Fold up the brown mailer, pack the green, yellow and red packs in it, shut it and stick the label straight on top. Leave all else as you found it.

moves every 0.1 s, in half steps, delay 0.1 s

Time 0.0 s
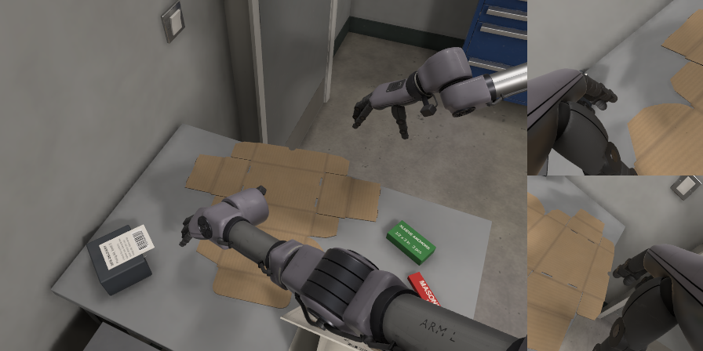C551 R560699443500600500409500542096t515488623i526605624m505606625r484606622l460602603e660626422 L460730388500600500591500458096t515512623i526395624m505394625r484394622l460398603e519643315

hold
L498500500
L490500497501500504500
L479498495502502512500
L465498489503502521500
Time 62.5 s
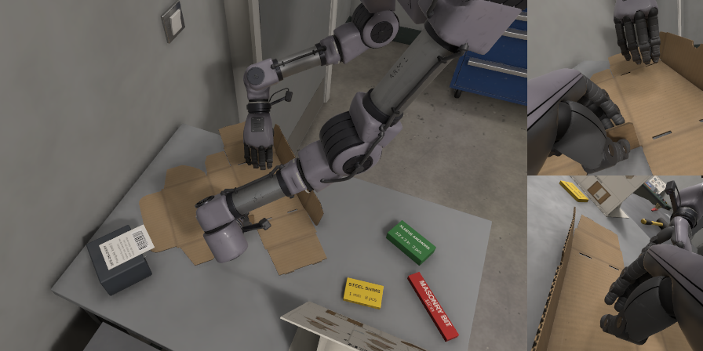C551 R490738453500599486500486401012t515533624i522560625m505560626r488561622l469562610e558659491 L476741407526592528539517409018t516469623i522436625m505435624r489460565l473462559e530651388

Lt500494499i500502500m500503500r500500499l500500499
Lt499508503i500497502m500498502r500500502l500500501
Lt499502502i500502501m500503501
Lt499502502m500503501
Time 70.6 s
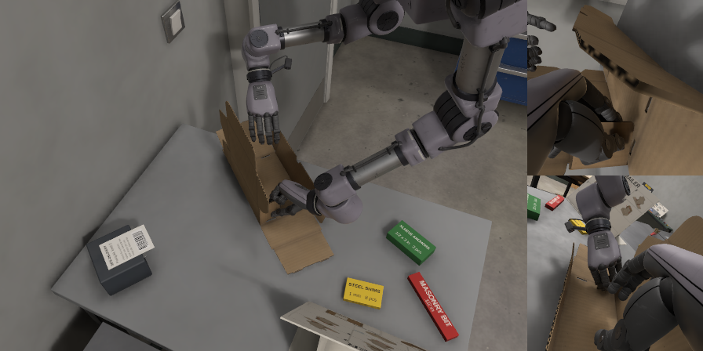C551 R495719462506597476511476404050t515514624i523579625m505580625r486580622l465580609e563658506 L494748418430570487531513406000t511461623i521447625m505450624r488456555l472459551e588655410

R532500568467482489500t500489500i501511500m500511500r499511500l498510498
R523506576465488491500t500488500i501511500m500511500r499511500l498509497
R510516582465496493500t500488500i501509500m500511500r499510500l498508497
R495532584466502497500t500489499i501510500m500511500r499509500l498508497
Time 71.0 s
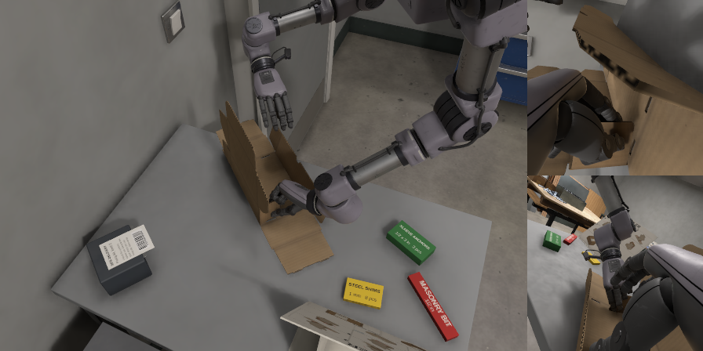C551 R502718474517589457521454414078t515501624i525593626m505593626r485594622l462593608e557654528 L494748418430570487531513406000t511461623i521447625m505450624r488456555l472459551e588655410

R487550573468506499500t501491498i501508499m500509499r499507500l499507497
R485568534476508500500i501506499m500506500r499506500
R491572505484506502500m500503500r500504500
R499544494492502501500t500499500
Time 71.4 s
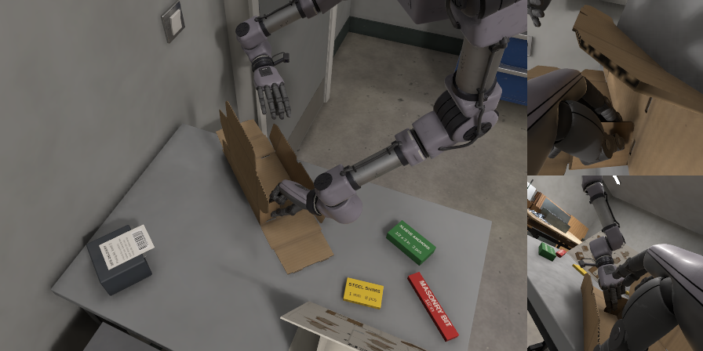C551 R500727487516576437518435426096t515489623i526604625m505605625r484604622l460601604e543653533 L494748418430570487531513406000t511461623i521447625m505450624r488456555l472459551e588655410

Rr500501500
hold
hold
hold
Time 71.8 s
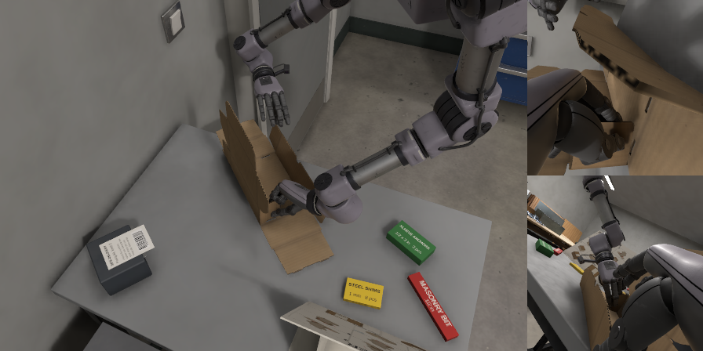C551 R500733486515574434517432428096t515487623i526606624m505606625r484606622l460602603e537654529 L494748418430570487531513406000t511461623i521447625m505450624r488456555l472459551e588655410

hold
R499500504
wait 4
R500502500
R505512483
R512522463
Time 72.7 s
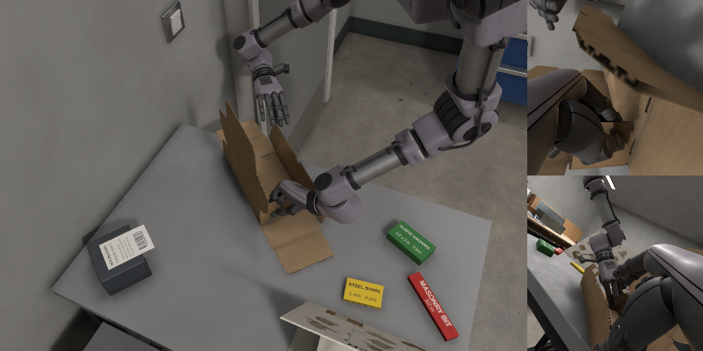C551 R500733486515574434517433428096t515488623i526606624m505606625r484606622l460602603e537654529 L494748418430570487531513406000t511461623i521447625m505450624r488456555l472459551e588655410

R513528453
R508526459
R478518474
R445506492
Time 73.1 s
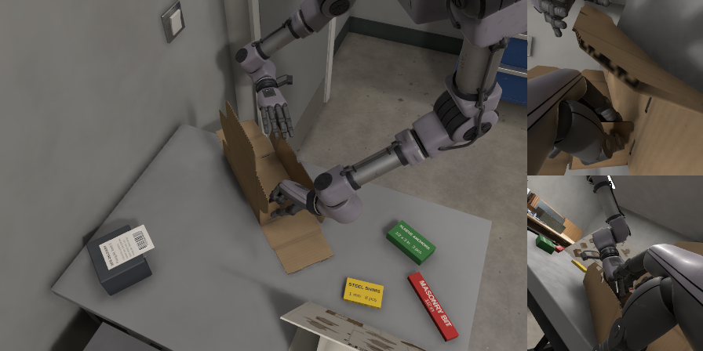C551 R502738477515574434517432428096t515488623i526606624m505606625r484606622l460602603e536657521 L494748418430570487531513406000t511460623i521447625m505450624r488456555l472459551e588655410

R429500487
R436500472
R455500453
R467500440
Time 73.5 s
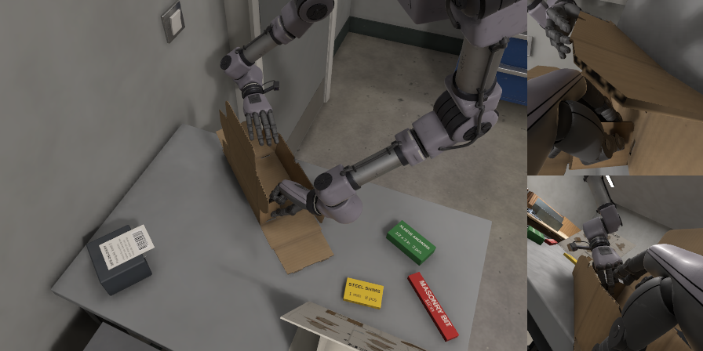C551 R490739473515574434517432428096t516488623i526606624m505606625r484606622l460602603e521655515 L494748418430570487531513406000t511461623i521447625m505450624r488456555l472459551e588655410

R490500434t498500500
R508500436t498501500
R525500445
R533500456t498502501
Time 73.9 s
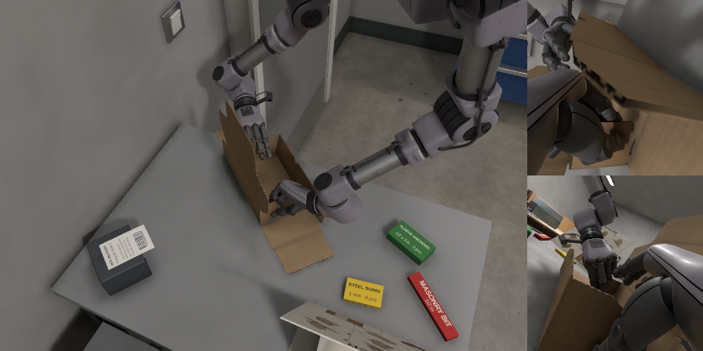C551 R487739460515574434517433428096t516486622i526606624m505606625r484606622l460602603e520656507 L494748418430570487531513406000t511461623i521447625m505450624r488456555l472459551e588655410

R543500468
R543500480t500503501
R530500490t501504501
R508500501
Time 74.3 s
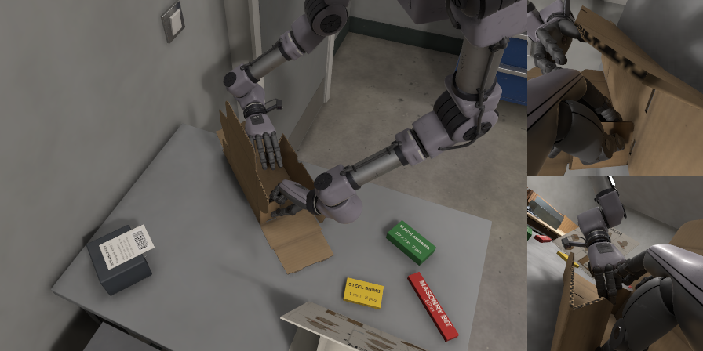C551 R495739453515574435518433428096t513486622i526606624m505606625r484606622l460602603e531659505 L494748418430570487531513406000t511461623i521447625m505450624r488456555l472459551e588655410

R481496517t502503501
R461492532
R450490539
R449490541t502500500
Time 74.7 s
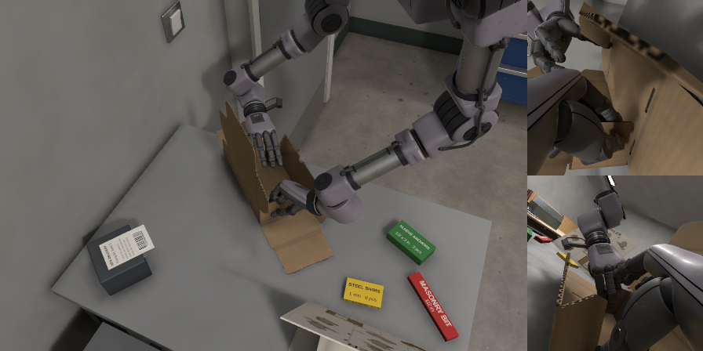C551 R492738455515574434517433428096t514490623i526606624m505606625r484606622l460602603e529658507 L494748418430570487531513406000t511461623i521447625m505450624r488456555l472459551e588655410

R461484545t501498500
R470476552t500498500
R477474559
R475476557t499506502i500498501m500498500r500498500l500499501
